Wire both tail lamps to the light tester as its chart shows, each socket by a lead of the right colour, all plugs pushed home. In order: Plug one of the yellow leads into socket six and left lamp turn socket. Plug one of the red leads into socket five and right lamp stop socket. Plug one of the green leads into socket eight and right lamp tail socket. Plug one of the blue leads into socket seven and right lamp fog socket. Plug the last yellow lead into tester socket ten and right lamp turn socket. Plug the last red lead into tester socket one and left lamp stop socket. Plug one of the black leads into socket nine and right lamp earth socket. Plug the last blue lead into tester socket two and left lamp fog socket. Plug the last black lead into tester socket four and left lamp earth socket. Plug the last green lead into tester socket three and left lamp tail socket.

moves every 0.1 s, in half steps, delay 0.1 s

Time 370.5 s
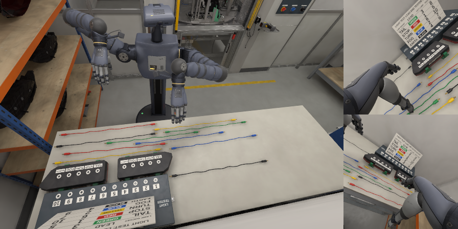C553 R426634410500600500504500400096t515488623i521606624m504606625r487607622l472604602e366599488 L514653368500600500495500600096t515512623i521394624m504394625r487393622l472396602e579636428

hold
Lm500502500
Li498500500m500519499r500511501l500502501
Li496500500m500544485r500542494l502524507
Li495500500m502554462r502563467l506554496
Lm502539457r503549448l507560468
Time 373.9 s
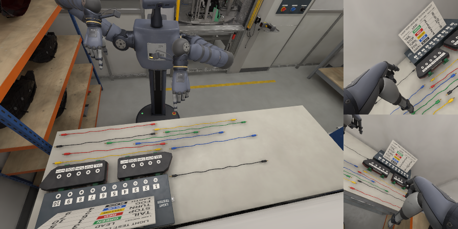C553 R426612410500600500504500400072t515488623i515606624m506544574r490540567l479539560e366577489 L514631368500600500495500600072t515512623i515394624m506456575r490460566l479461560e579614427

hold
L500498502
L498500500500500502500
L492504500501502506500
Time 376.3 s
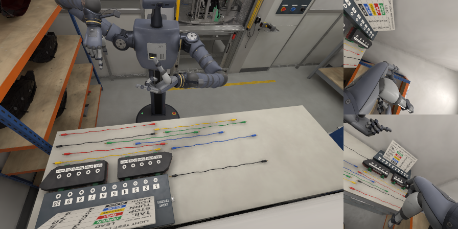C553 R426611410500600500504500400072t515488623i515606624m506544574r490540567l479539560e366576489 L487591362434425496554449567072t515512623i515394624m506456575r490460566l479461560e584647431

L603488431558484589500
L607510432557484587500
L606534436557484585500
L602552446554482582500
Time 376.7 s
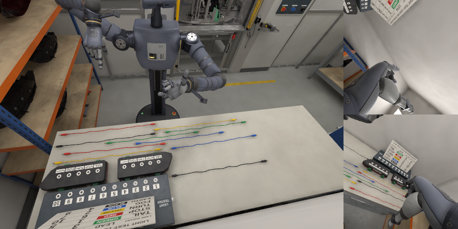C553 R426611410500600500504500400072t515488623i515606624m506544574r490540567l479539560e366576489 L512589345493412453576465555072t515512623i515394624m506456575r490460566l479461560e584654433

L594568456551480579500e496524507
L585578468548480575500e497516505
L576588480547478571500e497514505
L568596491544476568500e497512503
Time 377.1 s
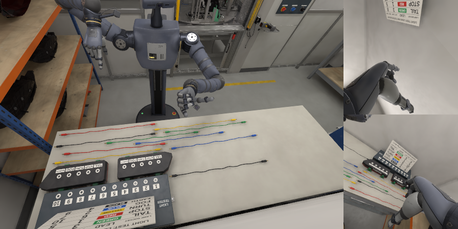C553 R426611410500600500504500400072t515488623i515606624m506544574r490540567l479539560e366576489 L534606335545448428581491558072t515512623i515394624m506456575r490460566l479461560e584659435

L558600501542476564500e497512503
L548600512540474558500e495514503
L540598522539472553500e495512503
L535598529536472549500e497512505
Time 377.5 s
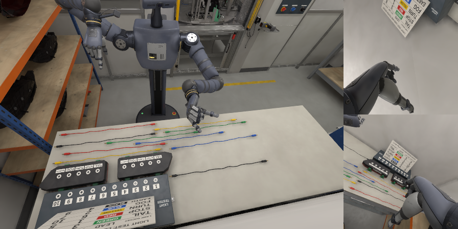C553 R426611410500600500504500400072t515488623i515606624m506544574r490540567l479539560e366576489 L548630336572499430569506572072t515512623i515394624m506456575r490460566l479461560e583662436

L533594537533472546500e499514506
L537592543530470542500e502516510
L542592548528466541500e506520515
L547588551523464538500e509522521
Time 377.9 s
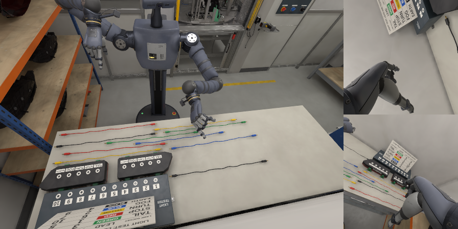C553 R426611410500600500504500400072t515488623i515606624m506544574r490540567l479539560e366576489 L556653345578539452550507587072t515512623i515394624m506456575r490460566l479461560e584665438

L549582550518464533500e512524526
L547568545513468528500e514522525
L539554536507472523500e514518524
L531540530506478515500
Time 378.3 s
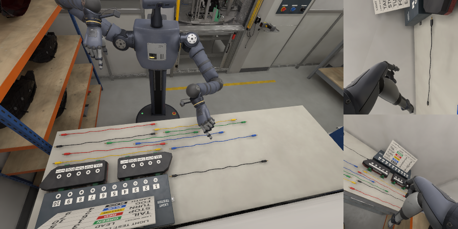C553 R426611410500600500504500400072t515488623i515606624m506544574r490540567l479539560e366576489 L566671357575563478525505597072t515512623i515394624m506456575r490460566l479461560e587670443

L522528524504484509500
L514518515502488508500
L508508506501494504500
hold
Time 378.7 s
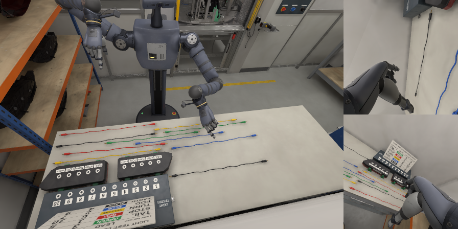C553 R426611410500600500504500400072t515488623i515606624m506544574r490540567l479539560e366576489 L571677361572569487513504599072t515512623i515394624m506456575r490460566l479461560e588673447

L502500500
L500500500
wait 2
R502500500499502496500
R504504499500504492500
R503508497503506485500e493508506
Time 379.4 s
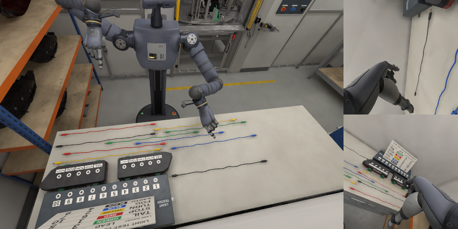C553 R427611410501600500504500400072t515488623i515606624m506544574r490540567l479539560e366577489 L571677362572569488513504599072t515512623i515394624m506456575r490460566l479461560e588673447

R505510497503508477500e490512509
R507508496503510469500e484518510
R511510495504512462500e482522510
R513512493506516455500e480526513
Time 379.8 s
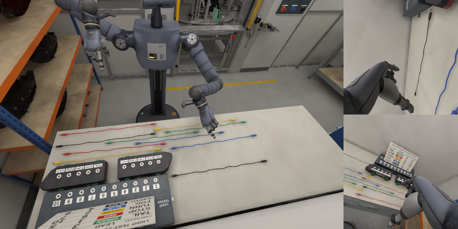C553 R429613410518598501498502400072t515488623i515606624m506544574r490540567l479539560e363579490 L571677361572569488513504599072t515512623i515394624m506456575r490460566l479461560e588673447

R514508491509518449500e478530513
R516504488509522440500e476534512
R515502486511524434500e474540512
R515498484514526429500e474544512
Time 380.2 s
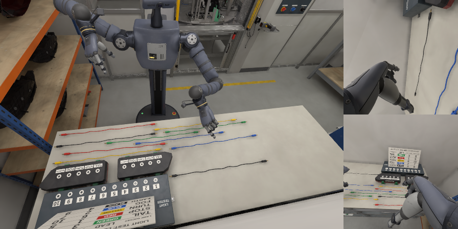C553 R433615407554584501486510401072t515488623i515606624m506544574r490540567l479539560e359586493 L571677361572569488513504599072t515512623i515394624m506456575r490460566l479461560e588673447

R512492481519528422500e474550510
R509488477522530417500e475554506
R502486473525530412500e474558504
R493484469530530407500e478558501
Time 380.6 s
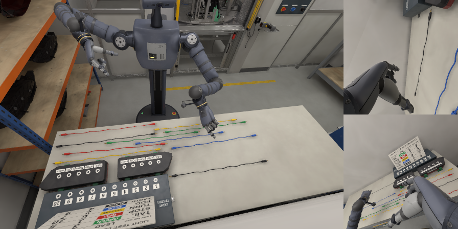C553 R438611403592540493479534408072t515488623i515606624m506544574r490540567l479539560e353596495 L571677362572569488513504599072t515512623i515394624m506456575r490460566l479461560e588673447

R484488465535530402500e479562497
R476494458540532398500e481566490
R469506456544530397500
R463520453548528399500
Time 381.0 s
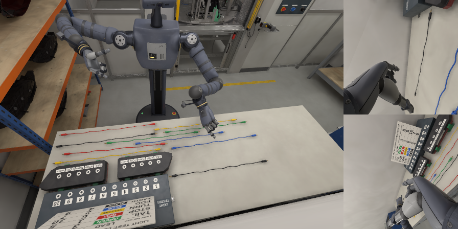C553 R434606394592472471497566425072t515488623i515606624m506544574r490540567l479539560e348610494 L571677362572569488513504599072t515512623i515394624m506456575r490460566l479461560e588673447

R463538453550528398500
R465560455555528399500
R470582458557528401500
R478602466560528404500
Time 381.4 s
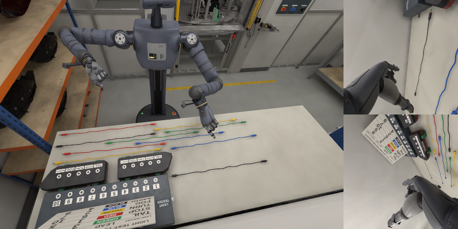C553 R424613382542435437543575450072t515488623i515606624m506544574r490540567l479539560e346625488 L571677362572569488513504599072t515512623i515394624m506456575r490460566l479461560e588673447

R491618478561528410500e506554455
R502630489563528416500e512546452
R510632500564532420500e516542445
R511628504562538422500e519542440
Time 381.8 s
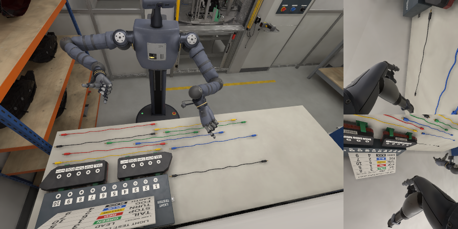C553 R420639376485462409580550466072t515488623i515606624m506544574r490540567l479539560e348637479 L571677361572569488513504599072t515512623i515394624m506456575r490460566l479461560e588673447

R506604499554544424500e524540437
R499580494547550428500e528534436
R496560493540556433500e533524431
R501546494533558439500e535518430
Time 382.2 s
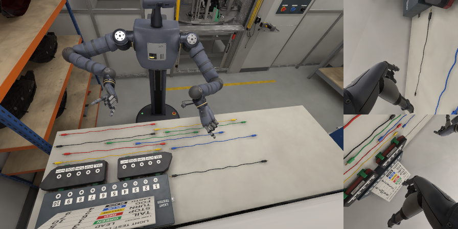C553 R419665376450520416586515452072t515488623i515606624m506544574r490540567l479539560e353646465 L571677361572569488513504599072t515512623i515394624m506456575r490460566l479461560e588673447

R506534499528556444500e537512436
R510528506524554451500e536508442
R513520513521552458500e538504444
R516514515519550465500e539500446
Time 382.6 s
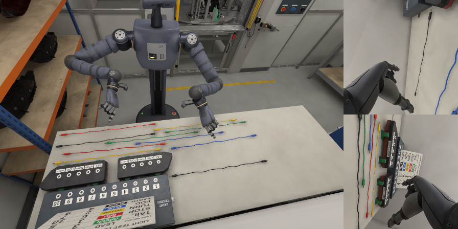C553 R420675377438560449561496421072t515488623i515606624m506544574r490540567l479539560e361648451 L571677361572569488513504599072t515512623i515394624m506456575r490460566l479461560e588673447

R518508516516546472500e538496450
R517504519512542479500e535494457
R515500519510538483500e532490462
R514496517507534486500e531492466
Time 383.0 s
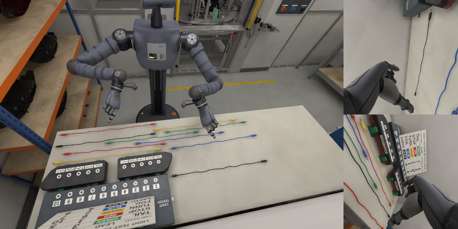C553 R424678382442578479529496404072t515488623i515606624m506544574r490540567l479539560e368648440 L571677361572569488513504599072t515512623i515394624m506456575r490460566l479461560e588673447

R512494516506530490500e528494471
R509494514505524495500e523492476
R509494510503518497500e518494481
R506496509501514498500e515496486
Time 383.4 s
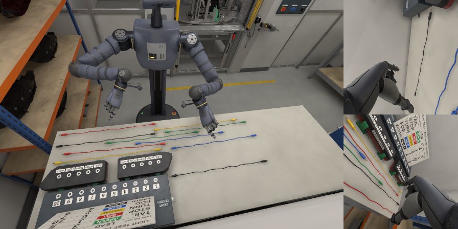C553 R426677386445584496506499400072t515488623i515606624m506544574r490540567l479539560e374646434 L571677361572569488513504599072t515512623i515394624m506456575r490460566l479461560e588673447

R504496507501510498500e508498492
Re505494495
hold
R500500500
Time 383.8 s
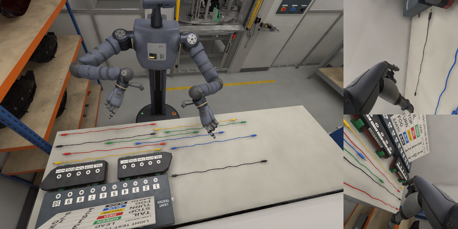C553 R427677387447585501499500400072t515488623i515606624m506544574r490540567l479539560e376645432 L571677362572569488513504599072t515512623i515394624m506456575r490460566l479461560e588673447

hold
hold
R513500495499502504500t500506502i500494502e517482484 L508500498500500498500t500494502i500506502
R530504487500504510500t500512502i500489502e537454463 L518502498499500496500t500488502i500511502
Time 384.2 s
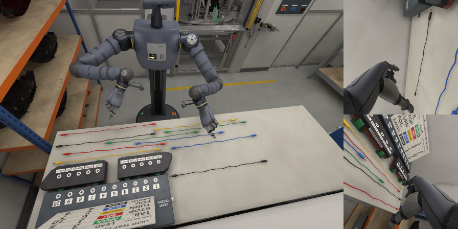C553 R428677387446584501499500400072t515488623i515605624m506544574r490540567l479539560e376645432 L571677361572568488513504599072t515512623i515395624m506456575r490460566l479461560e588673447

R548510477500506518500t500511501i500488501e564436446 L532510495501498494500t500489501i500512501
R559514472499506523500t500511500i500489500e587434441 L539516493501498494500t500489500i500511500
R550514476498504519500t500509499i500490499e580452455 L532516495499498494500t500491499i500510499
R531514485499504515500t500510500i500489500e555474473 L520516497t500490500i500511500e505502505
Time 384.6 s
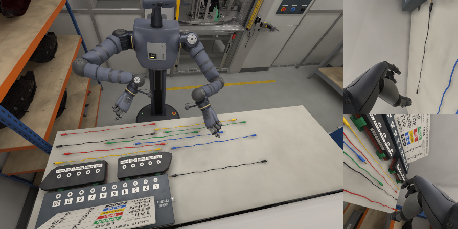C553 R438679382435576503494499400049t515503625i515590626m506544574r490540567l479539560e389633421 L578679360575565488512503599049t515497625i515410626m506456575r490460566l479461560e591672449

R513506493t500511500i500488500e530486487 L506506499499500496500t500489500i500512500
Rt500511500i500488500 Lt500489500i500512500
Rt500510500i500488500 L499498502t500490500i500512500
R500500500t500509500i500488500 Lt500491500i500512500
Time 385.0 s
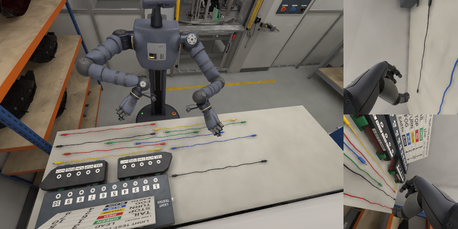C553 R440680381432573504493499400028t515516625i515574625m506544574r490540567l479539560e397629418 L579680360576563488512504599028t515484625i515426625m506456575r490460566l479461560e592673450

Rt500509500i500489500 L502500500t500491500i500511500
Rt500510500i500494500 Lt500490500i500506500
Rt500502499i500496499r500500499 Lt500498499i500504499
Rt501512497i502486496m500500498r500500498l500501498 Lt501488497i502513496m500500498r500500498l500500498
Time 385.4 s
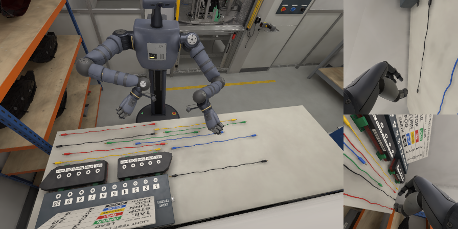C553 R440680381432573504493499400011t515527625i516563626m506544574r490540567l479539560e397629418 L580680360576563488512504599011t515473625i516437626m506456574r490460566l479461560e592673450

Rt500502499i500498499m501500500r500500499l500501500 Lt500498499i500502499m500500499r499500500l501500500 B499500504
Rt500511497i501491497m500500499r500500499l500500499 Lt500488497i501509497m500500498r500500499l500500499 B494500517
Rt499498501i498507502m500500501r500500501l500500501 Lt502481493i503516493m500500497r500500497l500500497 B489500535
R505496505t500502500i500498500m499500500r500501500l500499500 L506498507t502478492i504520491l501500497 B484499550
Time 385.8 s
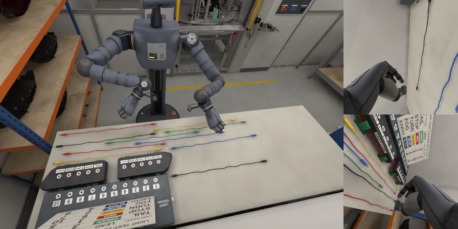C553 R444681380432573502496499400000t515535622i517554623m506544573r490540565l479539559e398629417 L584681364577563491509503600000t516463622i517447622m506456573r490460565l479461559e593673453

Rt501511497i502491496m500500497r500500497l500500498 Lt499507503i498492503m500500502r500500502l500500502 B481499560
R505498503t500498501i499505501m500500501r500500501l501500500 Lt499509503i497487504m500500502r500500502l500500502 B480499563
Rr500500501l500500501 L500500502t500509503m500500502r500500502l500500502 B481499559
Rm500500502r500500502 Lm500500501r500500501 B483499550
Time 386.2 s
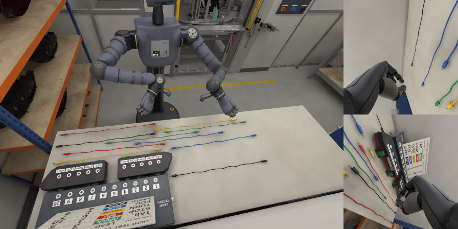C553 R469680384433573489514499401000t515536623i516556624m506544573r490540565l479539559e416629411 L609680394577564505491504600003t515466623i516441625m506456573r490460565l478461559e601673481

B488500536
R496500499 L495498497m500500501l500500501 B494500519
Lt500499500
R497502495500500500500 L496500493t500499500
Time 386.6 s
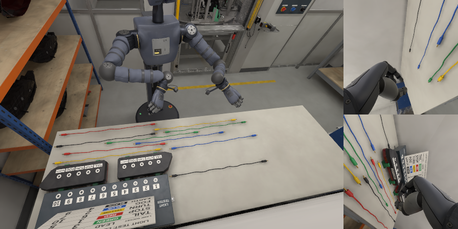C553 R480680388434573483524499403006t515532624i515562625m506544574r490540566l478539560e428629410 L619680411576564512482504598008t515470624i515438625m506456574r490460566l478461560e604673500

R497502497
L500500500
hold
hold
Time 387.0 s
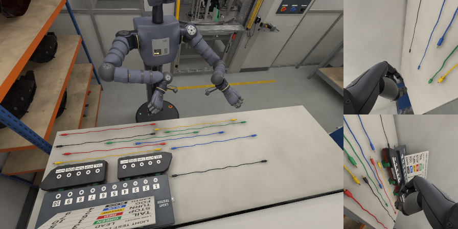C553 R479680387434573483523499403006t515532624i515562625m506544574r490540566l478539560e427629410 L619680410576563512482504598007t515469624i515438625m506456574r490460566l478461560e603673500

hold
R500502498 L500502498
R508512498499500502500e520494499 L504512501
R520526499497502507500e543486498 L511526502500500498500
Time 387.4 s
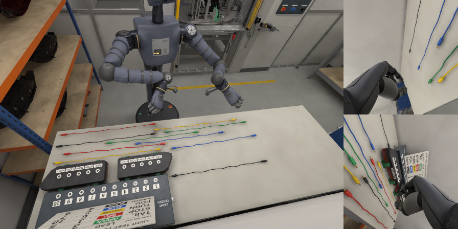C553 R480681387434573483523499403006t515532624i515562625m506544574r490540566l478539560e427629410 L619681409576563512482504598007t515469624i515438625m506456574r490460566l478461560e603673500

R534548496496504511500e572486500 L521546503501498496500
R546568494495504515500e595488505 L528566504501498496500
R549576491494504518500e605510511 L530578503501498494500
R545578492493504516500e594540515 L527580502501500494500e497512513
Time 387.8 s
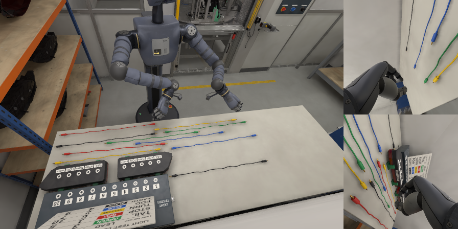C553 R487692386426565483521498402006t515532624i515562625m506544574r490540566l478539560e442627410 L624692410578561513481504598007t515469624i515438625m506456574r490460566l478461560e603675503

R532578495494502512500e565552516 L517574502501500496500e491520512
R516570496e542548513 L509566502
R506550499498500500500e518534508 L500548500
R500530500500500500500 L500528500
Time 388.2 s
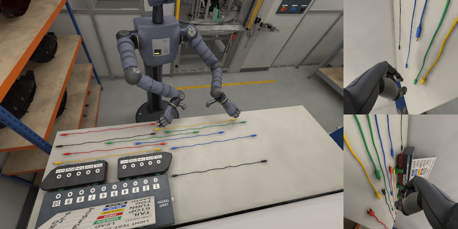C553 R493708385421559483519497402006t515532624i515562625m506544574r490540566l478539560e458636413 L627708411580559514480503598007t515469624i515438625m506456574r490460566l478461560e601680506

R499514502 L499514502
hold
L500500500
hold
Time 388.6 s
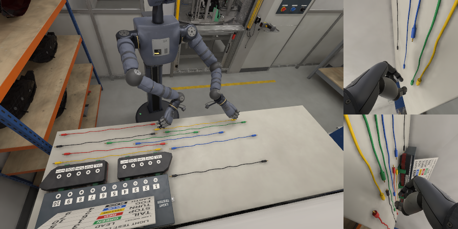C553 R493711385421559483519497402006t515532624i515562625m506544574r490540566l478539560e459639414 L627711411580559514481503598007t515469624i515438625m506456574r490460566l478461560e600681506

R500502500 L500500500
R500514502 L498512500
R499528504 L497528503
R499540504 L495540505
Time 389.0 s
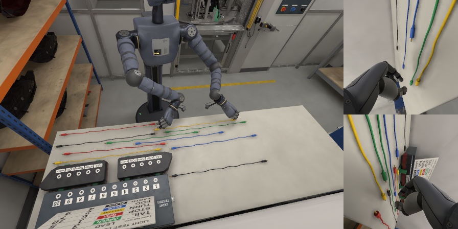C553 R493713385421559483519497402006t515532624i515562625m506544574r490540566l478539560e459640414 L627713411580559514480503598007t515469624i515438625m506456574r490460566l478461560e600681506

R499546504 L497546505
R499544504 L499544502
R500536502 L500536500
R500524500 L498524500
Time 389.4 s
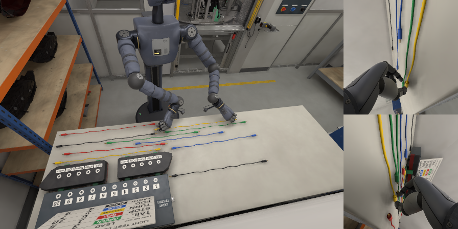C553 R493722386421559483519497402006t515532624i515562625m506544574r490540566l478539560e460647415 L627722411580559514480503598007t515469624i515438625m506456574r490460566l478461560e598684507

R500514500 L498514500
L500506502
hold
hold
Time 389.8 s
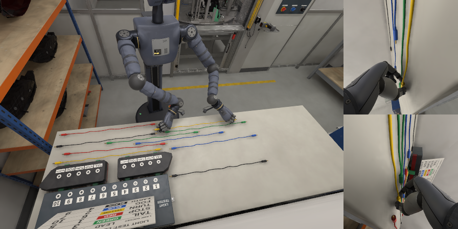C553 R493724386421559482519497402006t514532624i515562625m506544574r490540566l478539560e461649416 L626725412580559514481504598006t513468624i515438625m506456574r490460566l478461560e596685507

Rt501503500i500497500 L502502500t502496500i501503500
Rt501504500i500496500 Lt502495500i501504500
Ri500495500 Li501505500
Rt501504500i501494500 Lt501495500i500506500
R498504500t501500500i500497499 Lt501497499i500504499
